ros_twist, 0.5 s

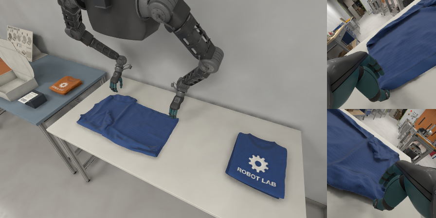R -131 -247 877, 0 1 -100, 100 -2 0, 42, tips 15 19 125, 21 75 125, 4 75 125, -13 75 122. L -103 249 852, 1 0 -100, -100 0 -1, 41, tips 15 -19 124, 21 -75 125, 4 -75 125, -12 -75 122. Base. Camera 725 602 1745, -64 -34 -69, -46 89 0

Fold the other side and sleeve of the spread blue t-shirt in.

right_twist: {linear: {x: 0.002, y: -0.003, z: -0.088}, angular: {x: 0.00, y: 0.00, z: 0.00}}
right_gripper: {position: 0.040}
right_thumb: {thumb_x: 0.001, thumb_y: -0.001, thumb_z: -0.001}
right_index: {index_x: 0.000, index_y: -0.007, index_z: 0.000}
right_middle: {middle_x: 0.000, middle_y: -0.006, middle_z: 0.000}
right_ring: {ring_x: 0.000, ring_y: 0.000, ring_z: 0.000}
left_twist: {linear: {x: -0.007, y: 0.006, z: -0.061}, angular: {x: 0.00, y: 0.00, z: 0.00}}
left_gripper: {position: 0.041}
left_thumb: {thumb_x: 0.000, thumb_y: 0.000, thumb_z: 0.000}
left_index: {index_x: 0.000, index_y: 0.000, index_z: 0.000}
left_middle: {middle_x: 0.000, middle_y: 0.000, middle_z: 0.000}
left_ring: {ring_x: 0.000, ring_y: 0.000, ring_z: 0.000}
cmd_vel: {linear: {x: 0.000, y: 0.000}, angular: {z: 0.000}}
